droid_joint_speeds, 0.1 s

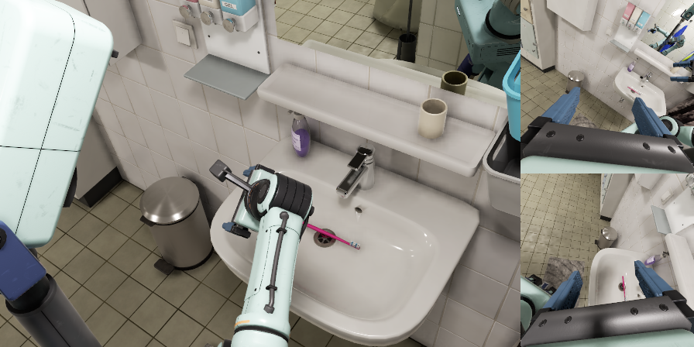R joints 28 -49 0 119 19 64 91, 203 -285 1246, 70 15 -69, 58 -68 45, 94. L joints 26 -51 -18 124 41 85 105, 143 248 1261, 70 -61 -38, -57 -79 23, 94. Torso joints 340. Camera -423 -175 1991, 66 -16 -73, -36 -92 -12

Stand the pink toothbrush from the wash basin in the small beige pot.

[-0.12, 0.20, 0.02, 0.06, -0.32, -0.20, -0.50, 0.00, 0.00, 0.00, 0.00, 0.00, 0.00, 0.00, 0.00, 0.00, 0.000]
